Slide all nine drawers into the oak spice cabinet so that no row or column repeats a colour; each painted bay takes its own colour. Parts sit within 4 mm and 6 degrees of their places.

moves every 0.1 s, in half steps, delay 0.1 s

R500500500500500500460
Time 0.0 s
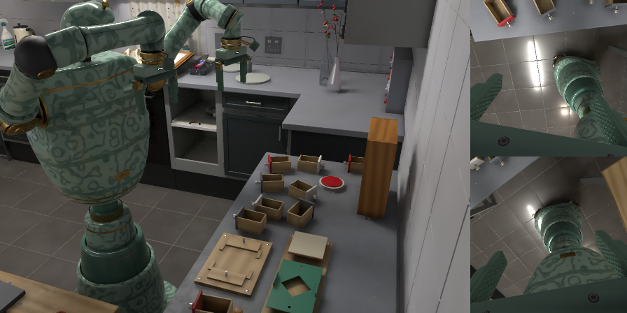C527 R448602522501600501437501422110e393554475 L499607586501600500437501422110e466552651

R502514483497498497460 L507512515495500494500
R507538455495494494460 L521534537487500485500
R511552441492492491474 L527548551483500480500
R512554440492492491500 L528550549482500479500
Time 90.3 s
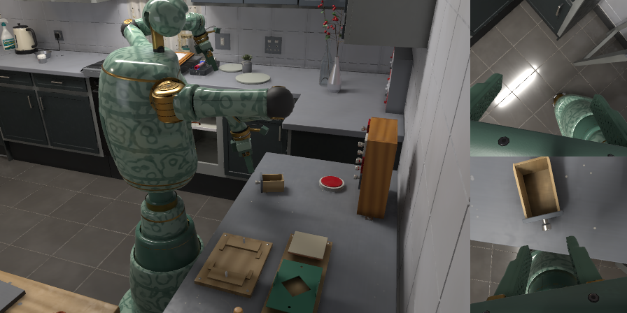C527 R515682574524597500502500400044e531598516 L474624717533594510528500404110e384581715

R513532503
R524566504
R523574502
R514562501
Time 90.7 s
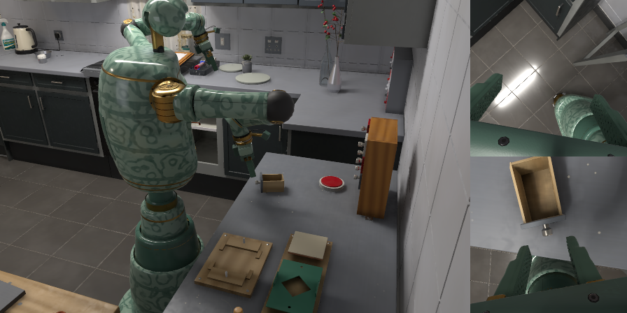C527 R518691574524597500502500400044e532605517 L474624717533594510528500404110e384581715

R506544501
R502528499
R500512500
hold
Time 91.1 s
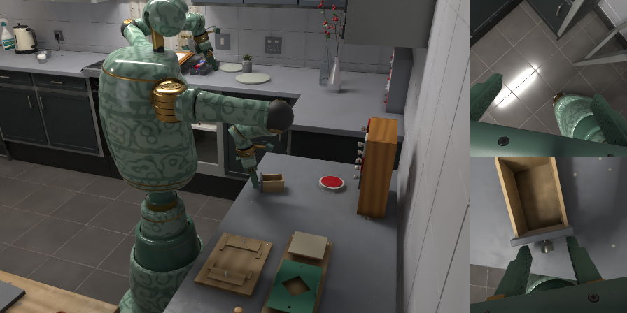C527 R519699574524597500502500400044e532609518 L474624717533594510528500404110e384581715

hold
R500498500500502500460
R500498500500502500460
R500500500500500500473
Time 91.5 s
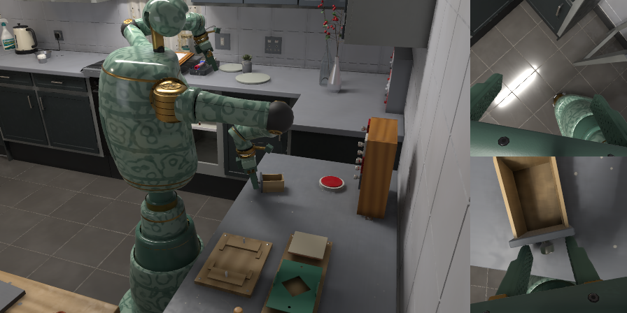C527 R519699575524597500501500400015e532609518 L474624717533594510528500404110e384581715

hold
hold
hold
R506476498502502499500
R516450497500504497500
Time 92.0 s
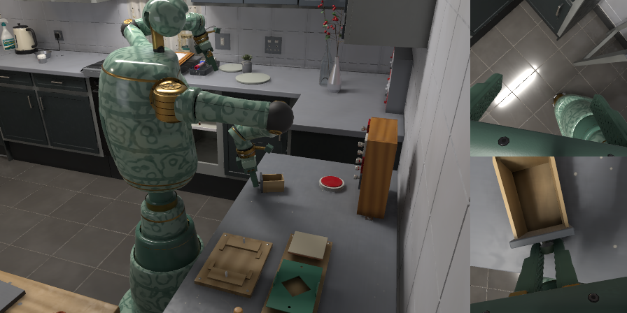C527 R520698574524597500501500400014e532608517 L474624717533594510528500404110e384581715

R539434496499510496500
R560430494501512494500
R576430491499514493500
R580434490499514493500
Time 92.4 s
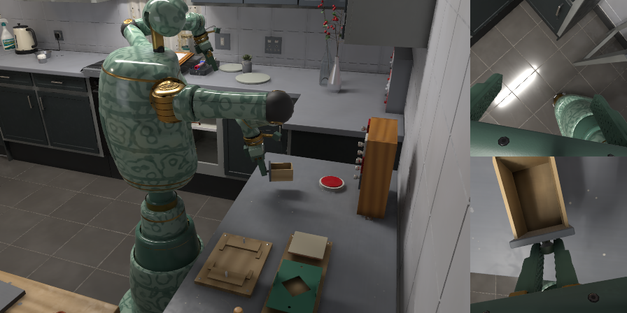C527 R531683573528596498493500400014e530597511 L474624717533594510528500404110e384581715

R582436489499514493500
R583438490499514490500
R583438490499514490500
R583438490498514491500
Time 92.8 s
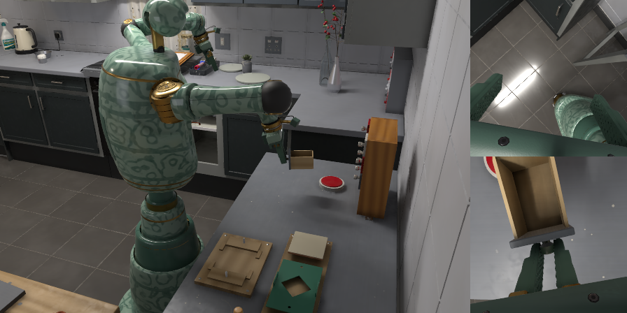C527 R549670571533594495483501401014e528589508 L474624717533594510528500404110e384581715

R583436490498514491500
R583436490498514491500
R583438490498514491500
R578440490498514491500
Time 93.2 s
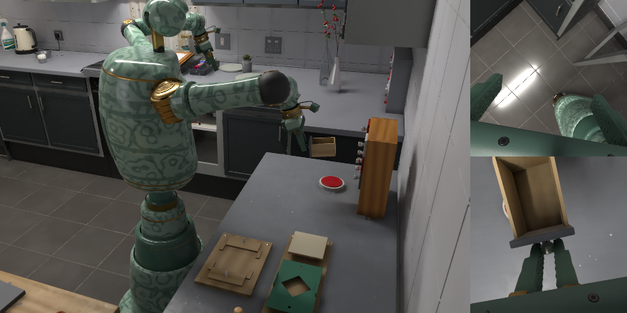C527 R567657569537592490473501404014e527583509 L474624717533594510528500404110e384581715

R566448492498512494500
R552460493499508496500
R529478497499504496500
hold
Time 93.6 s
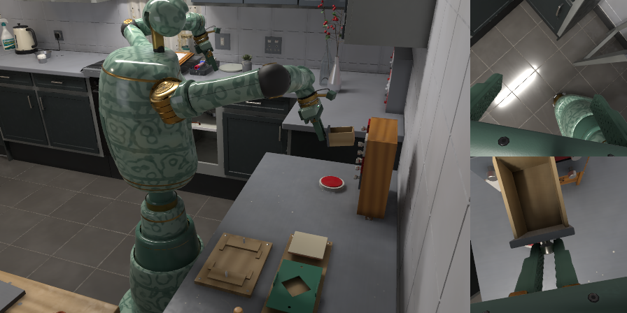C527 R578648568539591487467501406014e527580511 L474624717533594510528500404110e384581715

R502498499
hold
R503498497
R522500489500502500500
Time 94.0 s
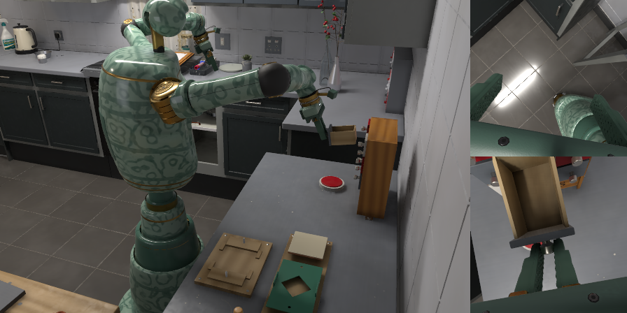C527 R579648567540591487467501406014e527580511 L474624717533594510528500404110e384581715

R541500484
R542502485
R532504489
R520504493500500500500
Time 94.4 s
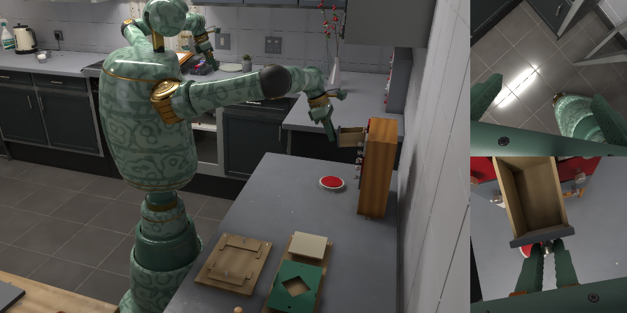C527 R587649564539591486466501406014e528582512 L474624717533594510528500404110e384581715

R513500494501500502500
R516492494504500507500
R520484493506500516500
R531480490507500520500
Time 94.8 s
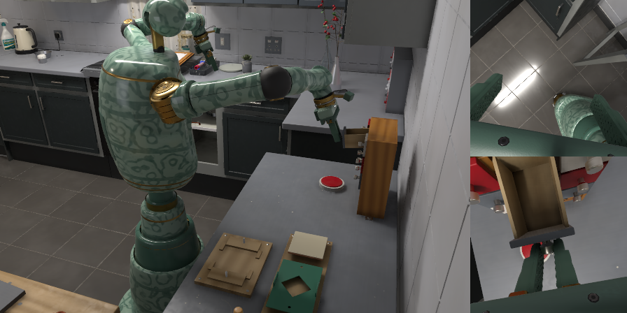C527 R590648563533594488466501406014e528583514 L474624717533594510528500404110e384581715

R538480486505500519500
R547486482506500513500
R551490480504500507500
R547496484
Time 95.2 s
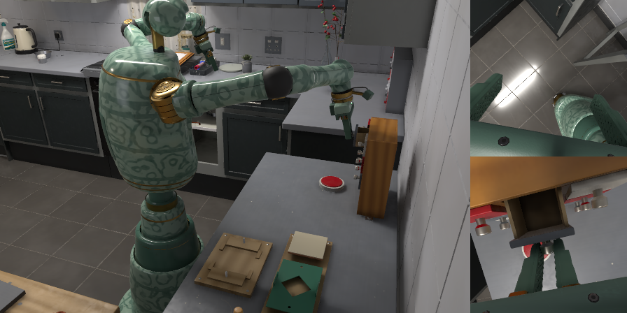C527 R600645559523597492466501406014e530585520 L474624717533594510528500404110e384581715

R537498488
R524500491
R513498494
R507498496
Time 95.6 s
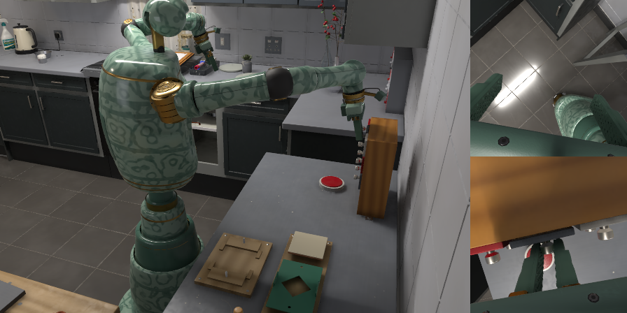C527 R606645558523597492466500406014e531587525 L474624717533594510528500404110e384581715

hold
hold
hold
R502498499500500500522
R502498499500500500530
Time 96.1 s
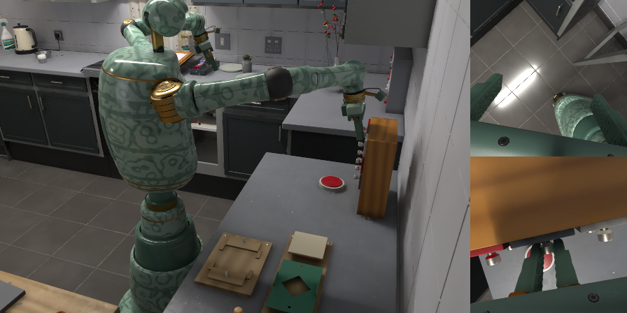C527 R606645558522597492466500406023e531587525 L474624717533594510528500404110e384581715

hold
R494500502
R471494509498500494500
R444488518495500488500
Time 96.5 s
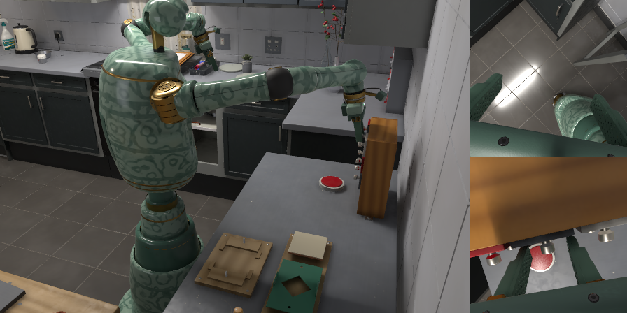C527 R604645559524597492466500406044e531586523 L474624717533594510528500404110e384581715

R423474523493500480500
R414464528491500476540e476460450
R418460527491500476540
R434464524492500478540
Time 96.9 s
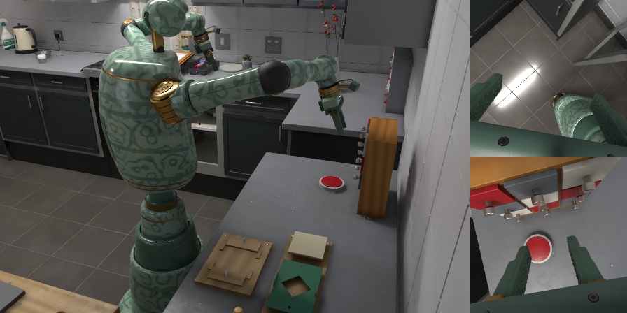C527 R587638564539591486466500406077e526577512 L474624717533594510528500404110e384581715

R462478514494500487533
R485492504
hold
hold
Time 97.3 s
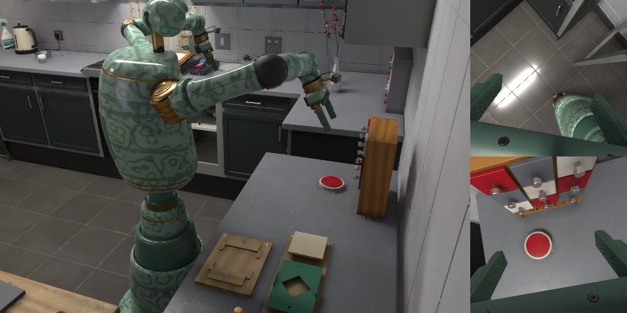C527 R582635566545588484466500406110e525574512 L474624717533594510528500404110e384581715

hold
hold
hold
hold
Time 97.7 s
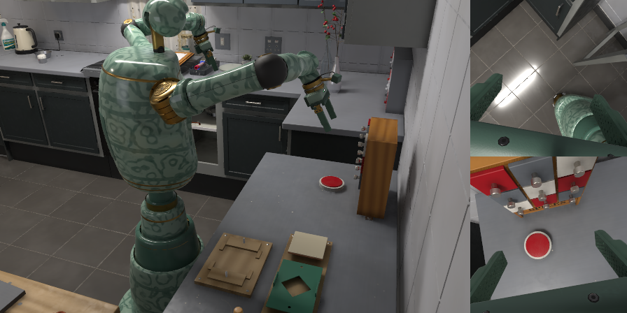C527 R582635566544588484466500406110e525574512 L474624717533594510528500404110e384581715

hold
hold
hold
hold
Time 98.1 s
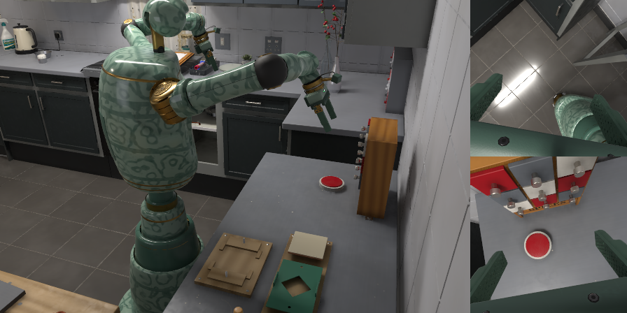C527 R582635566544588484466500406110e525574512 L474624717533594510528500404110e384581715

done
